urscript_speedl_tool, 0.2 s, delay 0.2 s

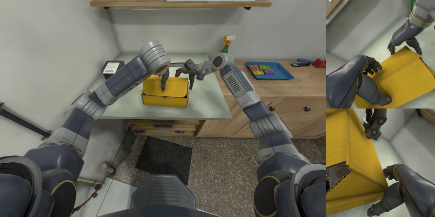R 118 444 524, -15 98 13, -74 -19 64, 94, tips 15 -8 124, 20 102 125, 4 101 126, -12 101 122, -28 101 104. L 6 362 433, 1 99 11, -10 11 -99, 72, tips 14 -2 124, 21 -88 125, 4 -89 125, -13 -89 122, -27 -90 109. Base. Camera 507, 0 80 60, 100 0 0

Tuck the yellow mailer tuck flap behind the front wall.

speedl(in_tool([-0.002, 0.001, 0.000, 0.00, 0.00, 0.00]), a=5) # right
rq_move(45) # right
set_thumb([0.000, 0.000, 0.000]) # right
set_index([0.000, 0.000, 0.000]) # right
set_middle([0.000, 0.000, 0.000]) # right
set_ring([0.000, 0.000, 0.000]) # right
set_little([0.000, 0.000, 0.000]) # right
speedl(in_tool([0.000, -0.031, 0.030, -0.07, -0.01, -0.03]), a=5) # left
rq_move(108) # left
set_thumb([0.001, -0.008, 0.002]) # left
set_index([0.000, 0.000, 0.000]) # left
set_middle([0.000, 0.000, 0.000]) # left
set_ring([0.000, 0.000, 0.000]) # left
set_little([0.000, 0.000, 0.000]) # left
set_base([0.000, 0.000, 0.00])
